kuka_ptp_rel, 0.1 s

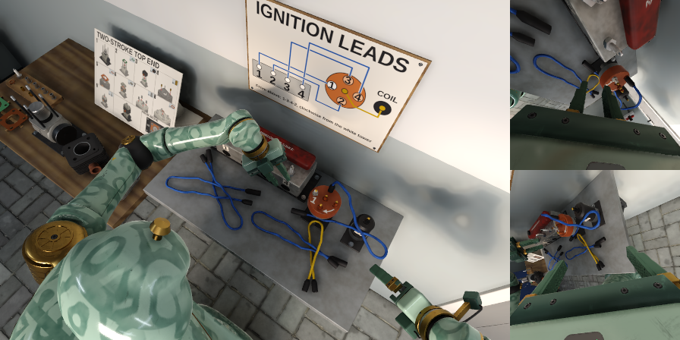R joints 6 70 23 125 -112 94 12, 433 -338 210, 42 48 -77, -4 -84 -55, 110. L joints 79 26 -62 92 -124 91 73, 556 25 156, 10 -54 -83, 65 -60 47, 28. Torso joints 269. Base. Camera 160 -168 948, 41 29 -86, 56 -83 -1

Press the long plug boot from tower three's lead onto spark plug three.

L: PTP_REL {A1 1.53, A2 -0.77, A3 -1.83, A4 -0.92, A5 0.73, A6 0.17, A7 -6.73}
